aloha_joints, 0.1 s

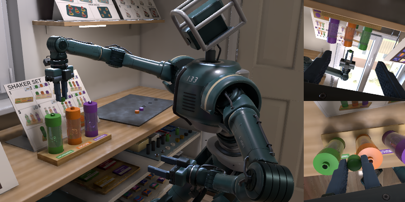R joints 104 28 -87 64 97 -105 79, 566 -200 228, -1 0 -100, -67 -74 1, 24. L joints 46 71 -124 140 -98 -53 -55, 254 108 52, 69 -72 1, 72 69 -1, 78. Torso joints 274. Base. Camera 530 1021 558, -26 -93 -28, -96 26 1
[0.795, 1.247, -2.167, 2.440, -1.713, -0.933, -0.968, 0.71, 1.819, 0.491, -1.515, 1.113, 1.694, -1.830, 1.376, 0.22, 0.274, 0.000, 0.000, 0.000]

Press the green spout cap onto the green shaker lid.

[0.796, 1.249, -2.166, 2.440, -1.713, -0.931, -0.967, 0.71, 1.812, 0.303, -1.512, 0.883, 1.664, -1.818, 1.242, 0.00, 0.274, 0.000, 0.000, 0.000]
